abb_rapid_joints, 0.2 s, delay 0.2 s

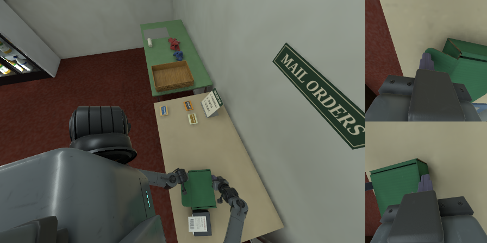R joints 27 1 -46 34 -45 -20 5, 411 31 89, -3 52 -85, 94 -28 -20, 0. L joints -27 -3 -23 87 26 -60 71, 189 109 75, -1 0 -100, 96 -28 -1, 0. Torso joints 769. Base. Head 70 62. Camera 182 60 1064, 16 44 -89, 94 -35 0
T_ROB_R: MoveAbsJ [27.0,0.9,-46.0,34.2,-45.0,-19.5,4.9], vmax, fine, tool0;
T_ROB_R: g_MoveTo 0.0;
T_ROB_L: MoveAbsJ [-27.1,-2.9,-23.1,86.5,26.1,-60.0,70.8], vmax, fine, tool0;
T_ROB_L: g_MoveTo 0.0;
Set_torso [769.5];
Set_base [0.0,0.0,0.0];
Set_head [69.8,62.3];

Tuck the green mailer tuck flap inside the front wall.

T_ROB_R: MoveAbsJ [27.0,0.9,-46.0,34.1,-45.2,-19.5,4.9], vmax, fine, tool0;
T_ROB_L: MoveAbsJ [-31.8,-1.0,-24.2,92.2,27.8,-60.5,69.9], vmax, fine, tool0;
